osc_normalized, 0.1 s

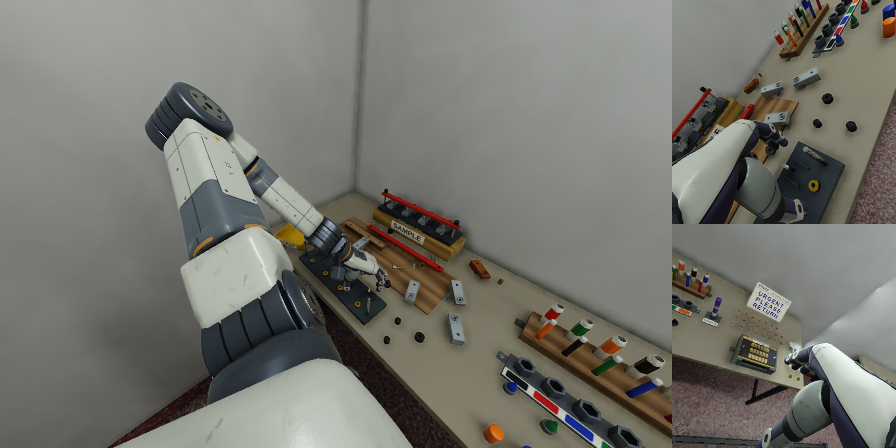R 339 -497 433, 0 0 -100, 100 0 0, 96, tips 15 -12 123, 21 106 124, 4 106 125, -13 107 122, -28 104 102. L 318 428 86, 1 -1 -100, -97 26 -1, 76, tips 16 -3 124, 24 -92 125, 6 -96 125, -10 -40 66, -22 -39 60. Base. Head 67 36. Camera 83 80 612, 32 74 -59, 92 -40 0

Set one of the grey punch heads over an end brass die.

[0.000, 0.000, 0.000, 0.000, 0.000, 0.000, -1.00, 0.000, 0.000, 0.000, 0.000, 0.000, 0.000, 0.000, 0.000, 0.000, 0.000, 0.000, 0.000, 0.000, 0.000, 0.000, 0.099, -0.010, 0.006, 0.004, -0.003, -0.092, -0.11, 0.000, -0.043, -0.001, 0.000, 0.033, -0.002, 0.000, 0.026, 0.000, 0.000, 0.000, 0.000, 0.000, 0.000, 0.000, 0.000, 0.000, 0.000, 0.000, 0.000]
